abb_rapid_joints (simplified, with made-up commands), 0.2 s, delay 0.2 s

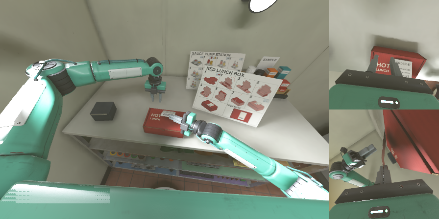R joints 25 42 -51 127 -145 24 -58, 503 -15 139, 52 84 -16, -38 5 -92, 0. L joints 94 25 -99 88 94 -83 56, 630 80 144, 0 0 -100, -12 -99 0, 35. Torso joints 689. Base. Head 3 47. Camera 135 3 599, 67 4 -74, 5 -100 0
T_ROB_R: MoveAbsJ [25.3,41.6,-50.9,127.1,-145.0,24.4,-57.8], v10, fine, tool0;
T_ROB_R: g_MoveTo 0.2;
T_ROB_L: MoveAbsJ [94.4,24.7,-98.6,88.0,94.4,-83.3,55.8], v10, fine, tool0;
T_ROB_L: g_MoveTo 34.7;
Set_torso [689.4];
Set_base [0.0,0.0,0.0];
Set_head [3.1,47.3];

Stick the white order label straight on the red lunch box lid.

T_ROB_R: MoveAbsJ [24.8,41.8,-51.3,126.9,-141.1,27.0,-54.8], v60, fine, tool0;
T_ROB_R: g_MoveTo 0.0;
T_ROB_L: MoveAbsJ [94.2,23.9,-98.5,88.5,94.2,-83.2,57.2], v60, fine, tool0;
